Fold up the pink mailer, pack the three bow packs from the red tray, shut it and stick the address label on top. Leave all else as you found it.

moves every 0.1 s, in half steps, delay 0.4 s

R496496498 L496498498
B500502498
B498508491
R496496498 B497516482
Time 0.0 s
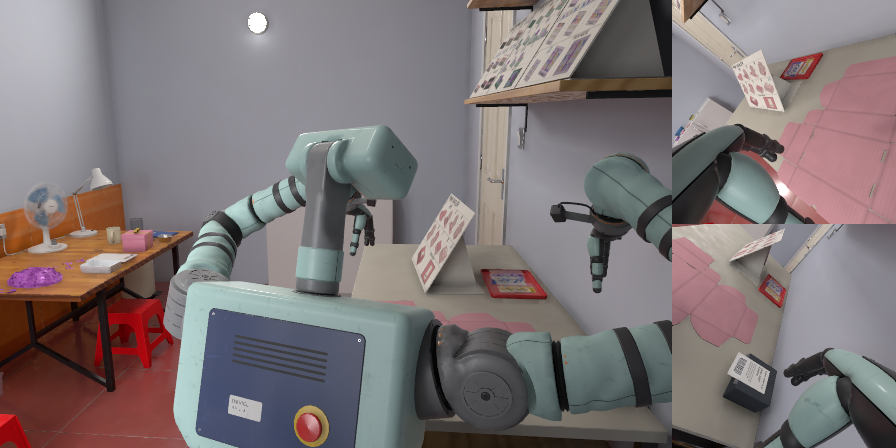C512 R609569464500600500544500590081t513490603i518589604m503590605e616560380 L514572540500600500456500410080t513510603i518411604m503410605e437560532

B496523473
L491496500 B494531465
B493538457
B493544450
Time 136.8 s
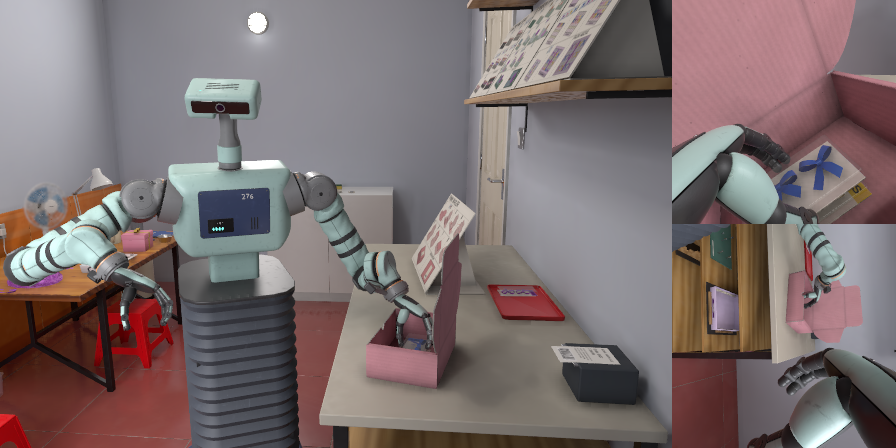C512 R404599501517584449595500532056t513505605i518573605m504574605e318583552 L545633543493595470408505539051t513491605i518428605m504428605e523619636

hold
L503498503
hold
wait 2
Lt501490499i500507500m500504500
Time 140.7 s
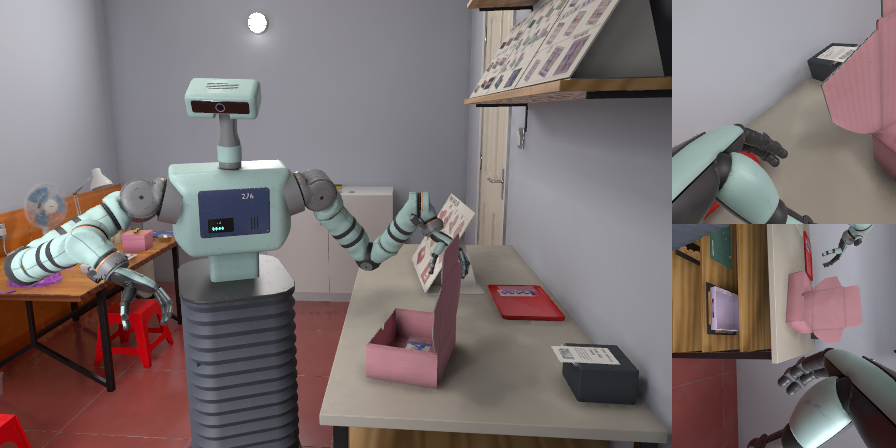C512 R404599501517584449595500532056t513505605i518573605m504574605e318583552 L577606597486595472403493524071t513503605i518419606m504419605e526611661

L576518541502450490500
L577518539502450490500
L573518542502450492500
L570520550501448494500
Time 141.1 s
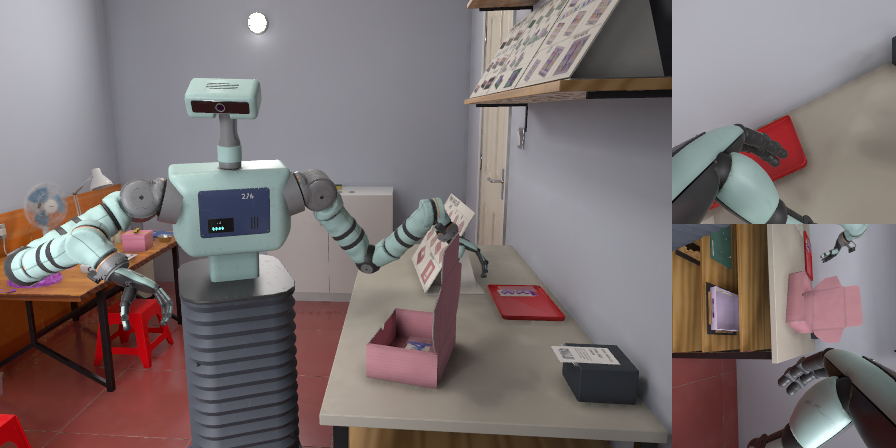C512 R404599501517584449595500532056t513505605i518573605m504574605e319583552 L595610607502596471401498487071t513503605i518420606m504419605e526612657

L565522554501448494500
L561522559503450495500
L559522562503450497500e534478478
L559522562503450499500e540470479
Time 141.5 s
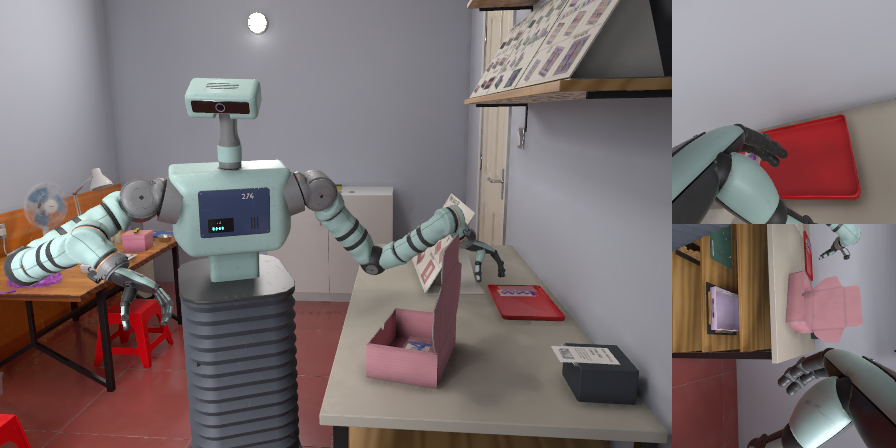C512 R404599501517584449595500532056t513505605i518573605m504574605e318583552 L612615616517595475413503452071t513503605i518420606m504419605e530611652

L559522562501450498500e545462474
L560520561502450496500e549452470
L552526555502456496500e548448472
L536534541501468498500
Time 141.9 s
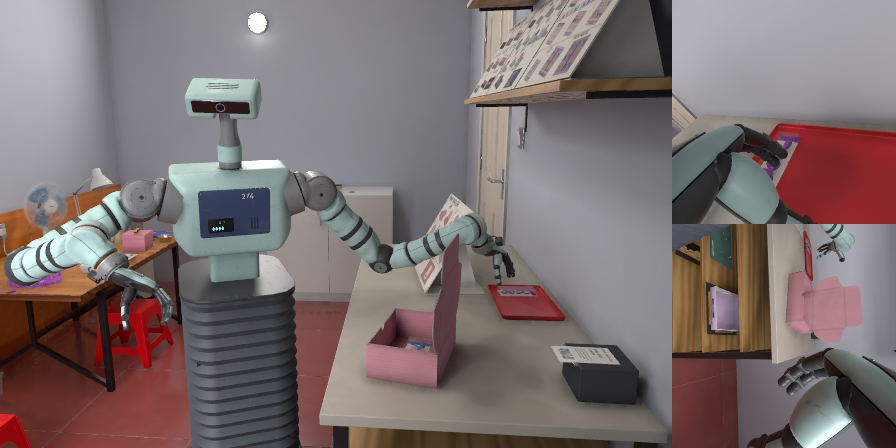C512 R404599501517584449595500532056t513505605i518573605m504574605e318583552 L627620629526595484437504422071t513503605i518420606m504419605e537608646

L521536525503480499500
L508534512
L499524502502498496500
L496508498
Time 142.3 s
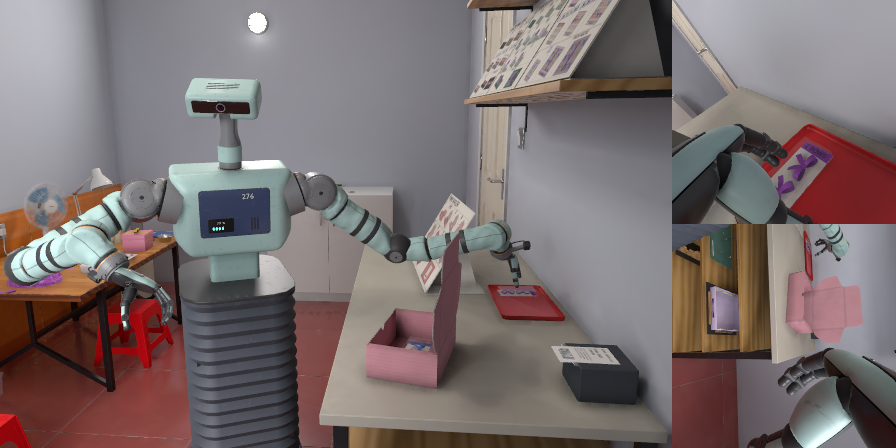C512 R404599501517584449595500532056t513505605i518573605m504574605e318583552 L640627642530595494469504405071t513503605i518420606m504419605e547598641

L497500492
L497500483m499501500
L496500476m499502500
L496500474
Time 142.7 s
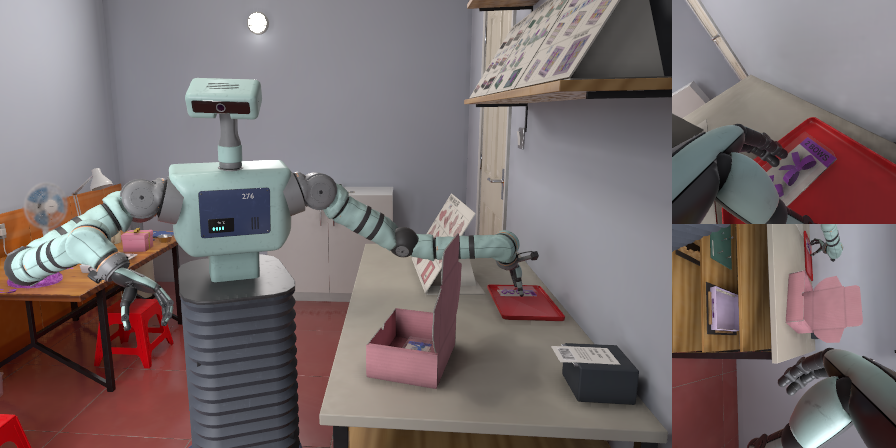C512 R404599501517584449595500532056t513505605i518573605m504574605e318583552 L643634645531595498477505403071t513503605i518420606m504419605e550594638

L496500476m499503500
L496500476m499504500
L496498480
Lm500504501
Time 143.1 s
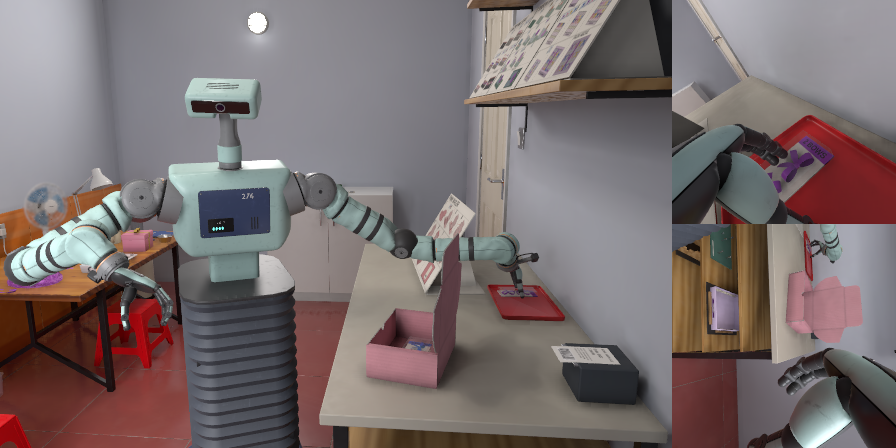C512 R404599501517584449595500532056t513505605i518573605m504574605e318583552 L642635642532595499478506403071t513503605i518420606m504417605e550594636

L498490504497498501500
L499476517497494501500
L498470532500486500500m500500501
L496476547500476500500m500498500
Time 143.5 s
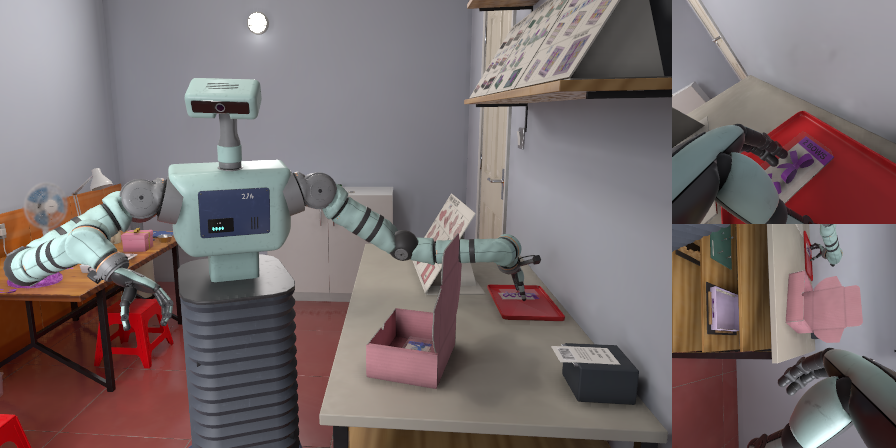C512 R404599501517584449595500532056t513505605i518573605m504574605e318583552 L642635637532595499478506403071t513503605i518420606m503419605e549595633

L497484540500478500500
L496492518
hold
L497496501
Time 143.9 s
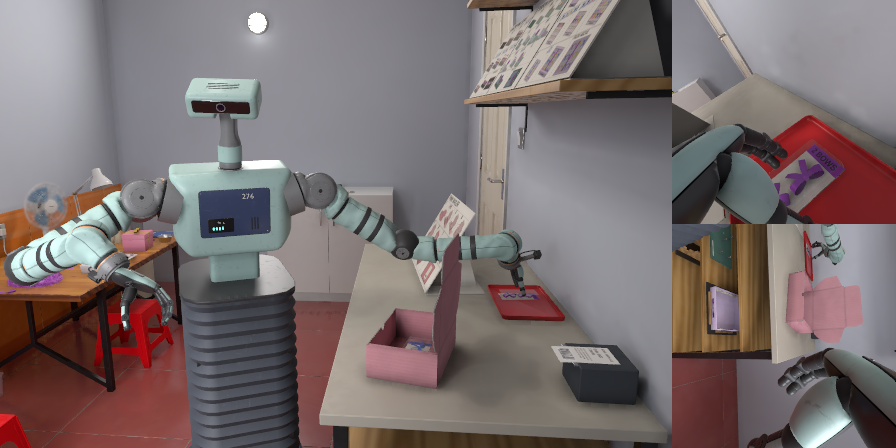C512 R404599501517584449595500532056t513505605i518573605m504574605e318583552 L642631642531595500485505401070t513503605i518420606m503421606e551592634

hold
hold
hold
L497496501
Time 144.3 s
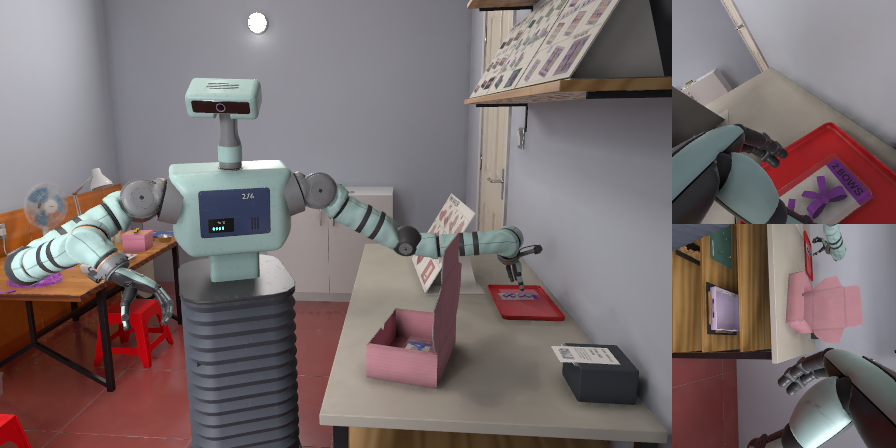C512 R404599501517584449595500532056t513505605i518573605m504574605e318583552 L641630646531595503492505400070t513503605i518420606m503420606e552591634

L497496501500498500500
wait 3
L496512500t500495500i500504500m500504500
L496526498
L496532498i500504500m500504500
L496530498t500496500i500504500m500505500
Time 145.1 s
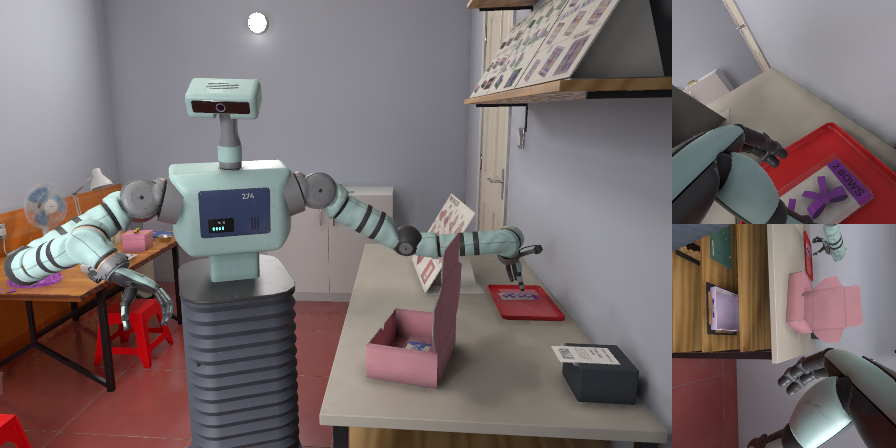C512 R404599501517584449595500532056t513505605i518573605m504574605e318583552 L641630646531595503493505400070t513503605i518420606m503420606e552591633

L496516500t500496500i500504500m500505500
L497502501499500497500t500496500i500504500m500505500
Lt500496500i500504500m500505500
Lt500499500i500504500m500505500
